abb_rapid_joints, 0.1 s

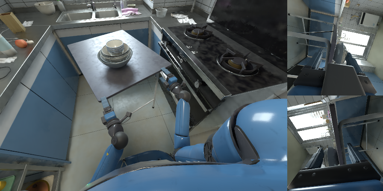R joints 22 0 119 53 -44 -135, 608 -291 324, 98 21 -1, 0 -1 -100, 76. L joints -44 -16 134 -73 -62 148, 463 103 321, 97 23 0, 0 1 100, 76. Torso joints 315. Base. Head -15 53. Camera 102 -19 818, 58 -16 -80, -26 -97 0
T_ROB_R: MoveAbsJ [21.6,0.4,119.1,53.4,-44.0,-134.9], vmax, fine, tool0;
T_ROB_R: g_MoveTo 76.1;
T_ROB_L: MoveAbsJ [-44.5,-16.2,134.2,-73.2,-61.8,148.1], vmax, fine, tool0;
T_ROB_L: g_MoveTo 75.6;
Set_torso [315.2];
Set_base [0.0,0.0,0.0];
Set_head [-15.0,53.0];

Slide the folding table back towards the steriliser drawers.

Stop;
